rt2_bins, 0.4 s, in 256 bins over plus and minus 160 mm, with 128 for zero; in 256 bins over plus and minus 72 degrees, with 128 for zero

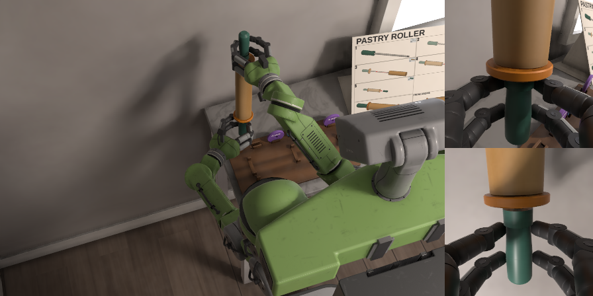R 659 69 444, 98 10 -18, -9 99 7, 24, tips 18 -20 146, 18 20 147, -18 22 147, -18 -22 147. L 614 88 133, 65 -74 -15, -74 -67 9, 22, tips 18 19 145, 18 -19 146, -18 -19 146, -18 19 146. Base. Camera -333 400 1710, 48 -12 -87, -30 -95 -3

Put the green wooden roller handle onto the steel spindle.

0 98 119 140 123 127 132 173 128 120 129 128 136 128 128 134 128 128 122 128 128 128 128 128 128 128 240 128 128 128 128 128 128 128 128 128 128 128 128 128 128 128
